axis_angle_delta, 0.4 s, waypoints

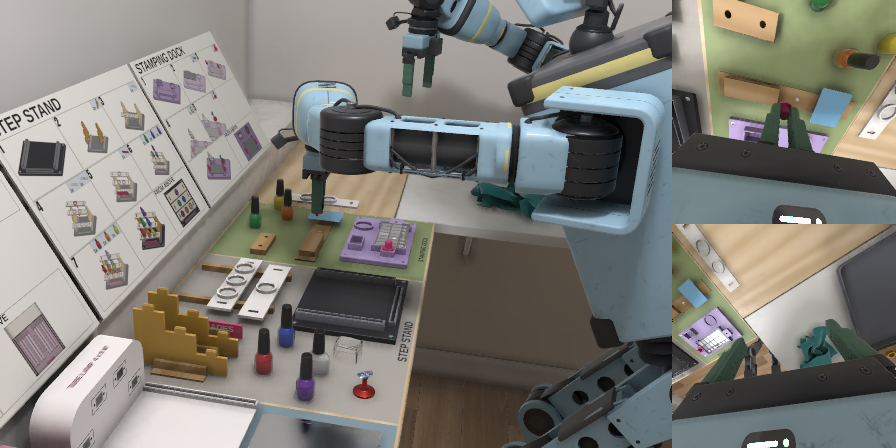R 528 -290 264, -1 0 -100, 0 -100 0, 110. L 581 66 73, 1 0 -100, 30 -95 1, 12. Base. Camera -77 1273 622, 42 -82 -39, -88 -47 5

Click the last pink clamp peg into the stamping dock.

right position: 0.0 0.0 0.0
left position: -9.7 -9.7 0.0; rotation: -0.70 0.72 0.05 0.6; gripper: 0.0
base: 0.0 0.0 0.0
